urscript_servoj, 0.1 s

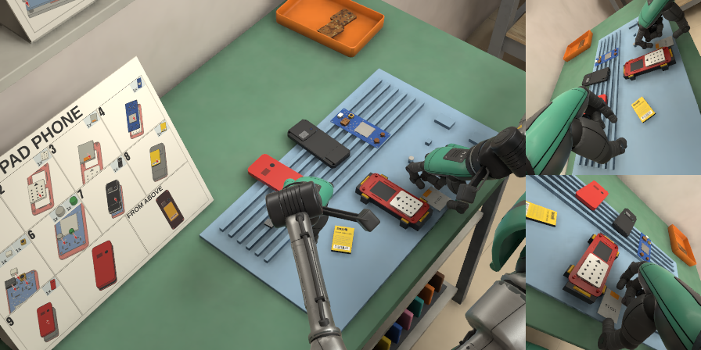R joints 60 38 -97 135 15 -96 99, 313 -40 14, 0 0 -100, 100 -4 0, 31, tips 16 15 108, 16 79 108, 6 43 74, -10 41 66, -21 39 60. L joints 29 67 -33 120 86 -62 -29, 406 192 90, 0 0 -100, -42 91 0, 15, tips 16 -25 124, 15 -68 126, 6 -43 74, -10 -40 66, -21 -39 60. Torso joints 299. Base. Camera -29 835 1180, 41 -48 -78, -77 -64 -1
servoj([1.0485, 0.6633, -1.6937, 2.3526, 0.2584, -1.6834, 1.7289]) # right
rq_move(173) # right
set_thumb([0.016, 0.015, 0.108]) # right
set_index([0.016, 0.079, 0.108]) # right
set_middle([0.006, 0.043, 0.074]) # right
set_ring([-0.010, 0.041, 0.066]) # right
set_little([-0.021, 0.039, 0.060]) # right
servoj([0.5042, 1.1721, -0.5692, 2.0943, 1.4993, -1.0768, -0.4978]) # left
rq_move(215) # left
set_thumb([0.016, -0.025, 0.124]) # left
set_index([0.015, -0.068, 0.126]) # left
set_middle([0.006, -0.043, 0.074]) # left
set_ring([-0.010, -0.040, 0.066]) # left
set_little([-0.021, -0.039, 0.060]) # left
set_torso([0.299])
set_base([0.000, 0.000, 0.0000])

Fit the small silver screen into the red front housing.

servoj([1.0375, 0.6661, -1.7081, 2.3365, 0.2354, -1.6593, 1.7267]) # right
set_index([0.015, 0.079, 0.108]) # right
set_middle([0.006, 0.043, 0.073]) # right
set_thumb([0.016, -0.026, 0.124]) # left
set_index([0.016, -0.068, 0.125]) # left
set_middle([0.006, -0.043, 0.075]) # left
set_base([0.000, 0.000, -0.0003])
